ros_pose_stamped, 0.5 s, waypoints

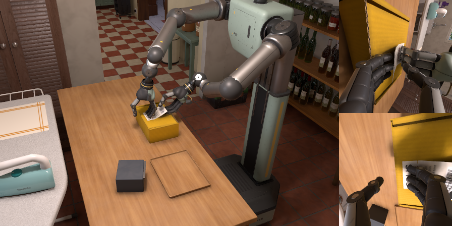R 674 6 110, 20 1 -98, -98 0 -20, 52, tips 0 -36 145, 23 33 146, 0 34 146, -23 34 146. L 557 5 117, 85 1 -53, 53 1 85, 18, tips 0 26 145, 23 -16 147, 0 -10 144, -23 -16 147. Base. Camera 1056 1325 998, -31 -78 -54, -93 37 0
right_pose: {position: {x: 0.6738, y: 0.0064, z: 0.1095}, orientation: {x: -0.704, y: 0.703, z: -0.069, w: 0.075}}
right_gripper: {position: 0.0523}
right_thumb: {thumb_x: 0.0000, thumb_y: -0.0363, thumb_z: 0.1453}
right_index: {index_x: 0.0230, index_y: 0.0334, index_z: 0.1464}
right_middle: {middle_x: 0.0000, middle_y: 0.0338, middle_z: 0.1464}
right_ring: {ring_x: -0.0230, ring_y: 0.0342, ring_z: 0.1465}
left_pose: {position: {x: 0.5575, y: 0.0052, z: 0.1166}, orientation: {x: 0.614, y: 0.623, z: 0.344, w: 0.341}}
left_gripper: {position: 0.0183}
left_thumb: {thumb_x: 0.0000, thumb_y: 0.0257, thumb_z: 0.1448}
left_index: {index_x: 0.0230, index_y: -0.0158, index_z: 0.1468}
left_middle: {middle_x: 0.0000, middle_y: -0.0103, middle_z: 0.1444}
left_ring: {ring_x: -0.0230, ring_y: -0.0160, ring_z: 0.1468}
base: {forward: 0.0000, left: 0.0000, turn_left: 0.000}

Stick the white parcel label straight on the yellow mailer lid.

right_pose: {position: {x: 0.6736, y: 0.0060, z: 0.0996}, orientation: {x: -0.704, y: 0.702, z: -0.072, w: 0.080}}
right_gripper: {position: 0.0561}
right_thumb: {thumb_x: 0.0000, thumb_y: -0.0364, thumb_z: 0.1452}
right_index: {index_x: 0.0230, index_y: 0.0404, index_z: 0.1484}
right_middle: {middle_x: 0.0000, middle_y: 0.0378, middle_z: 0.1485}
right_ring: {ring_x: -0.0230, ring_y: 0.0382, ring_z: 0.1468}
left_pose: {position: {x: 0.5595, y: 0.0057, z: 0.1153}, orientation: {x: 0.614, y: 0.623, z: 0.344, w: 0.340}}
left_gripper: {position: 0.0185}
left_thumb: {thumb_x: 0.0000, thumb_y: 0.0264, thumb_z: 0.1453}
left_index: {index_x: 0.0230, index_y: -0.0167, index_z: 0.1470}
left_middle: {middle_x: 0.0000, middle_y: -0.0106, middle_z: 0.1444}
left_ring: {ring_x: -0.0230, ring_y: -0.0157, ring_z: 0.1460}
base: {forward: 0.0000, left: -0.0001, turn_left: 0.000}
